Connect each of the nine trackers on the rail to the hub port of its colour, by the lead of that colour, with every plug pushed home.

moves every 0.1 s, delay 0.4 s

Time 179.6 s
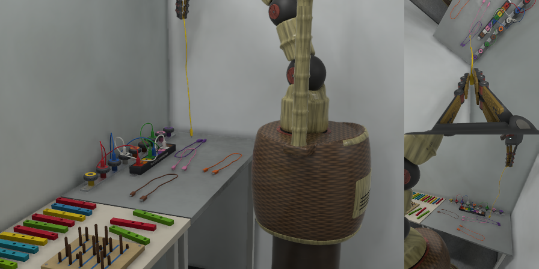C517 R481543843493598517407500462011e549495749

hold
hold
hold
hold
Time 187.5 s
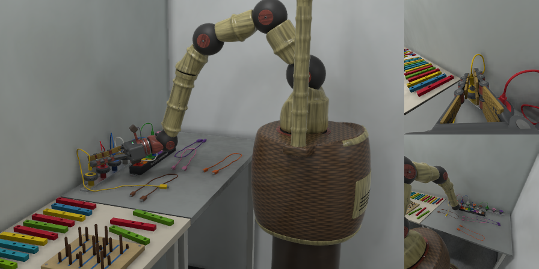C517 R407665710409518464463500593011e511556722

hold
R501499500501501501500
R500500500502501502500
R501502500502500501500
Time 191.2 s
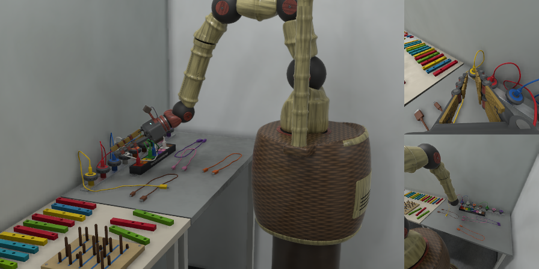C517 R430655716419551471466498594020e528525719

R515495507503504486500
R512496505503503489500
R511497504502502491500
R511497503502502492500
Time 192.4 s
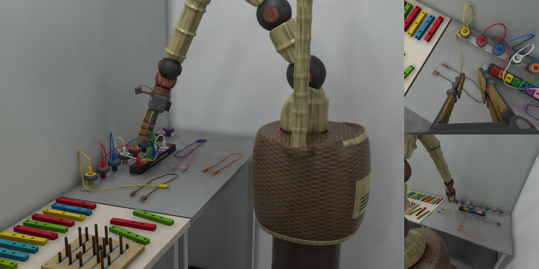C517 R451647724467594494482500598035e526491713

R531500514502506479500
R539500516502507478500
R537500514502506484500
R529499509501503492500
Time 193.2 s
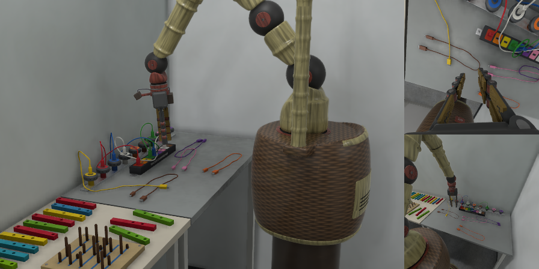C517 R469648731509600500495500600035e523493714

R501499501
hold
hold
R502499501
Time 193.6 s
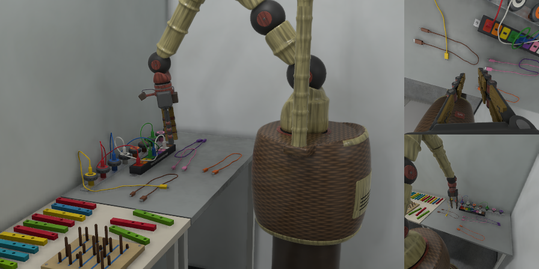C517 R474647733513599500497500600035e523493714

hold
hold
hold
B499503500
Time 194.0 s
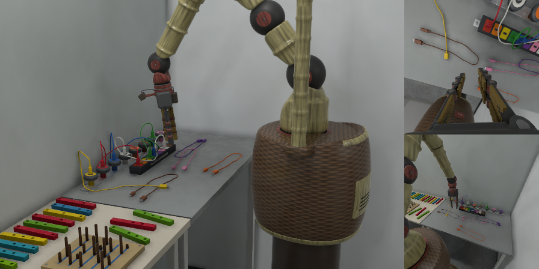C517 R474648733513599500497500600035e523493715

B498511500
B496523500
B493535500
B491543500
B491546500
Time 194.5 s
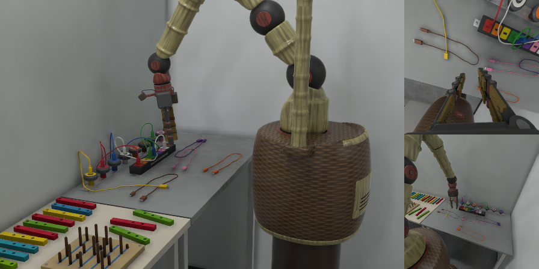C517 R474648733513599500497500600035e523493714

B492543501
B493535501
B495523500
B498511500
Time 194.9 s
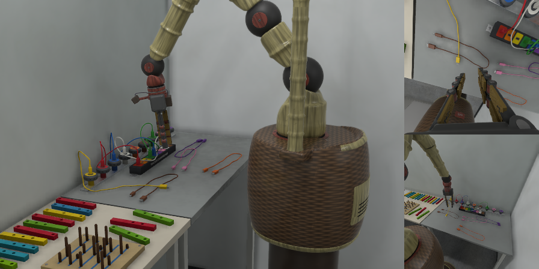C517 R468648718513599500497500600035e519493702

hold
hold
hold
hold
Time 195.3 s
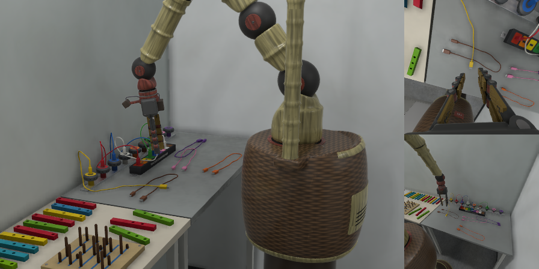C517 R463648705514599501497500600035e513493688

R500506497
R500516498
R500530499
R500538500
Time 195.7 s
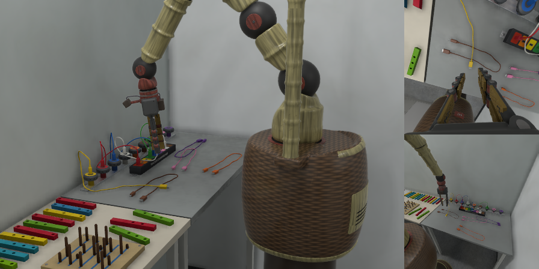C517 R464648706513599500497500600035e513493687

R501543500
R501541500
R501531500
R502520499
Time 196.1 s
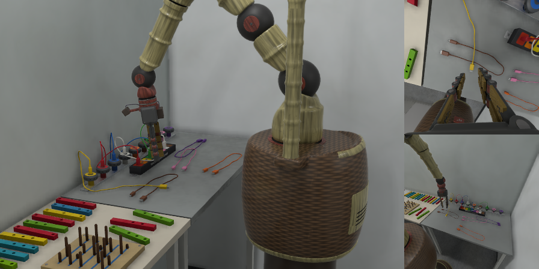C517 R463657705514599500497500600035e508497688

R501509500
R502503500
hold
hold
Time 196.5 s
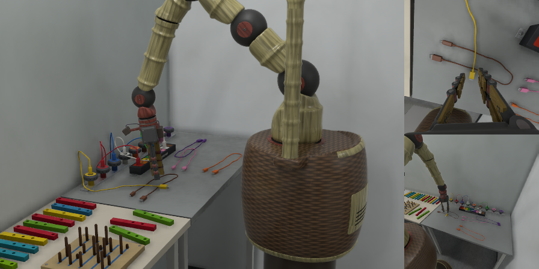C517 R463673705514599500497500600035e498509691

hold
hold
hold
R500498499
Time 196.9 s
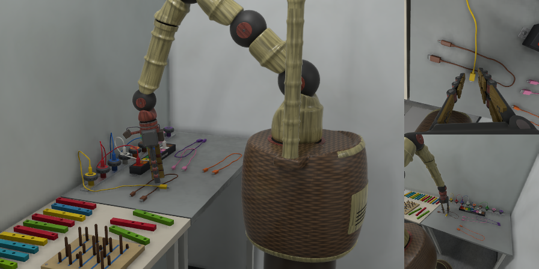C517 R463675705514599500497500600035e496511692

hold
hold
hold
R501499500500500500491
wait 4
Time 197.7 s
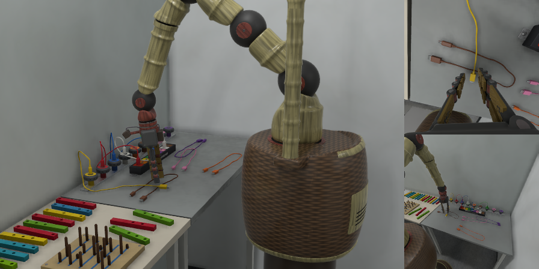C517 R463675705514599500497500600035e496511692

R502498501
hold
R506498500
R510498499
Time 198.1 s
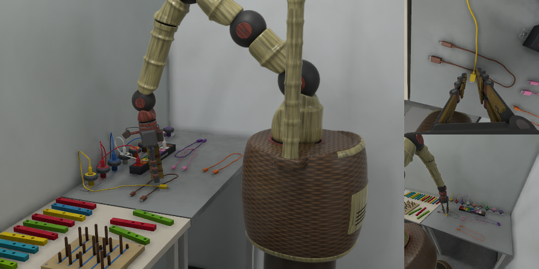C517 R463675704514599501497500600026e496511692

R517499498
R522500497
R525500497
R523500497500499501500
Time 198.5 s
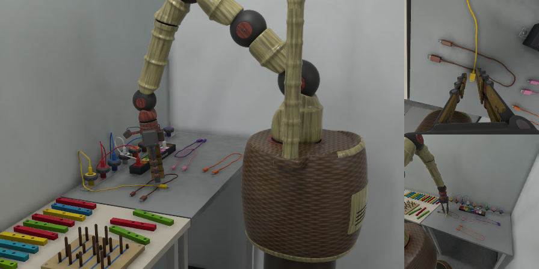C517 R463675705514599500497500600026e496510692

R523501497
R524502497
R519504499
R513508499
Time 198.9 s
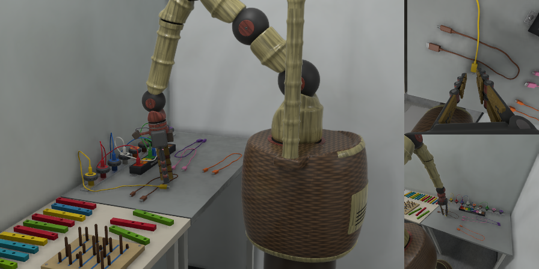C517 R472675703513599501497500600026e498508692

R508510499
R503510500
R501507500
R500504500
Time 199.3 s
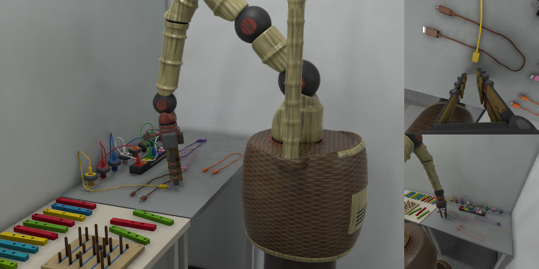C517 R480677703513599501496500600026e500507693

R496501501
R490500502
R487499503
R487498503
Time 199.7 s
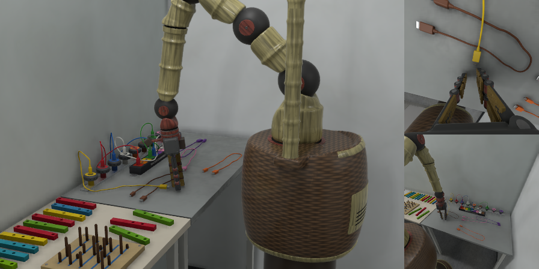C517 R481682702513599501496500600026e498511694

R487498503
R487498503
R488498503
R487498503
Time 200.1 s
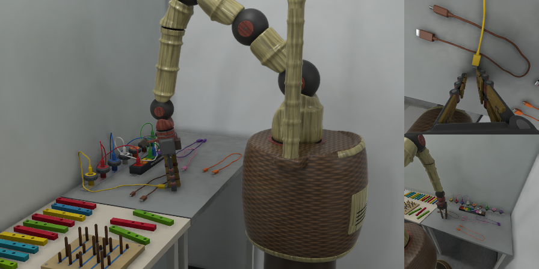C517 R477682703513599501496500600026e496512694

R488499503
R487499503
R488498502
R489498502
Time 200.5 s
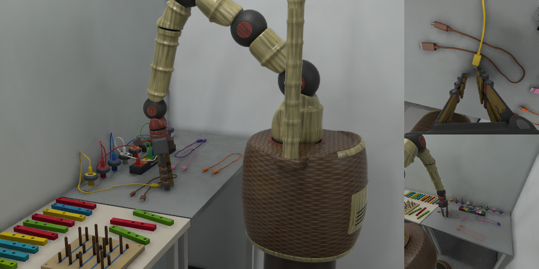C517 R471682704513599501496500600026e495513694

R493498501
R497498501
hold
hold
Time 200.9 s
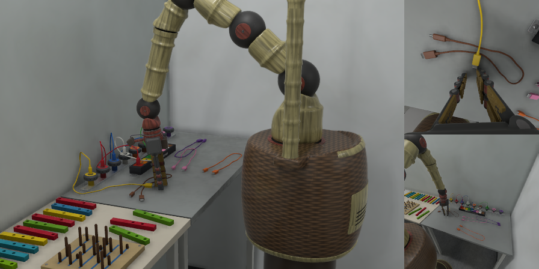C517 R466682705513599501496500600026e494515693

hold
R502495500
R502491500500500500510
R500486500
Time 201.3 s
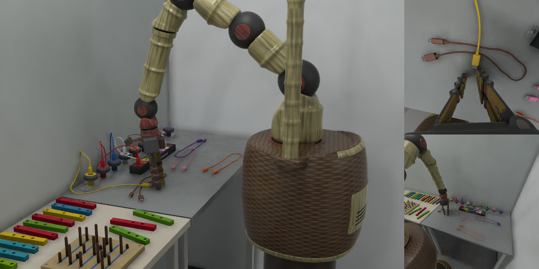C517 R464682705513599501496500600026e493516693

R497485501
R489486502
R482489504500500501500
R477493505
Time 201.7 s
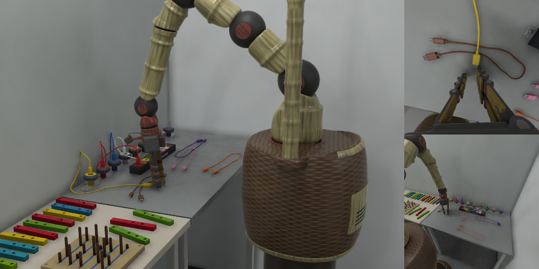C517 R464680705513599501496500600026e494514693

R475496505500499501500
R477499504
R483502503
R491502502
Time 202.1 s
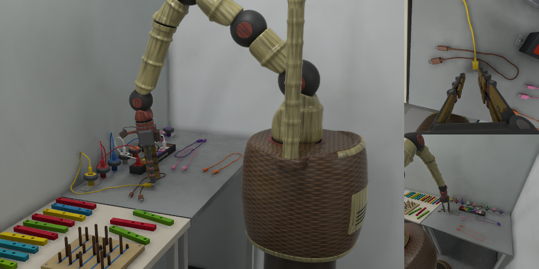C517 R458675706512599501496500600036e495512692

R497500501
hold
hold
hold
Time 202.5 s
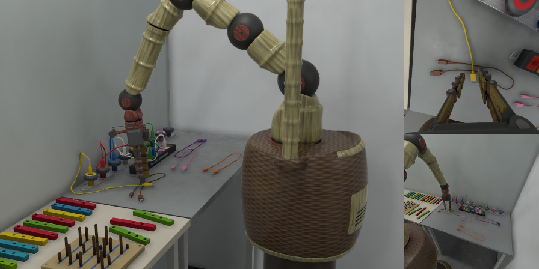C517 R449676708512599501495500600036e493515692

hold
R501498500500500500490
hold
hold
hold
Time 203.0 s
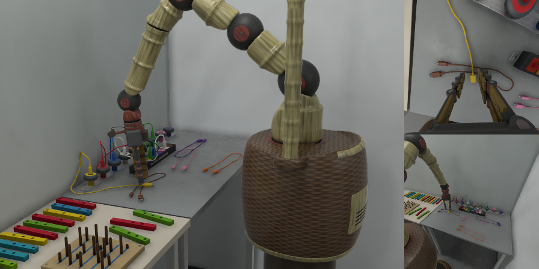C517 R448676708512599501495500600036e492516692

hold
hold
R505499501
R510499503
R516499504
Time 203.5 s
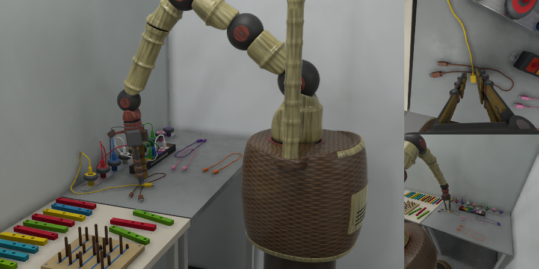C517 R448676708512599501495500600026e492516692

R520499505500499500500
R523500506
R524500507500499500500
R523503506500499499500
R518506504
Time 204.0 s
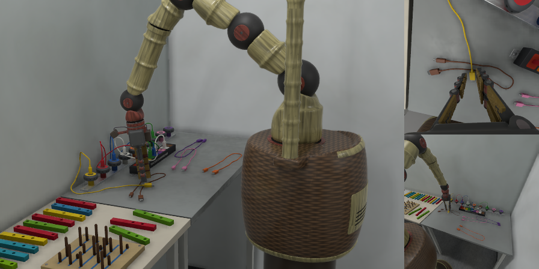C517 R452676709512599501495500600026e493515693

R512508503500499500500
R506508502
R502507501
R501505500
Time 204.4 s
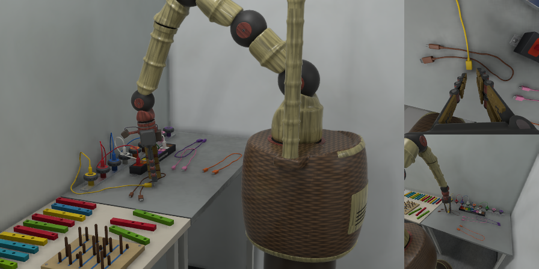C517 R461677711512599501493500600026e496513696

R501502499
R502500497
R502499496
R502498495
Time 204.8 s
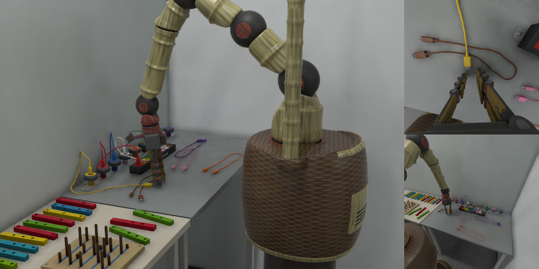C517 R464681712512599501493500600026e495515697

R498498496
R493498498
R489499499
R488499499
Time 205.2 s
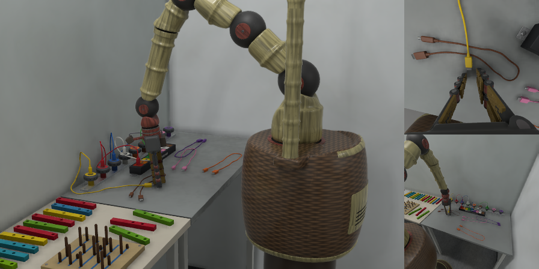C517 R464682711512599501492500600026e494516697

R488499499
R487498499
R489498499
R488498500
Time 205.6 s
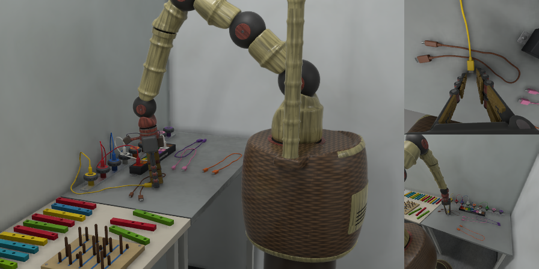C517 R461682710512599501493500600026e493517696

R489498500
R489498500
R491498500
R495498500
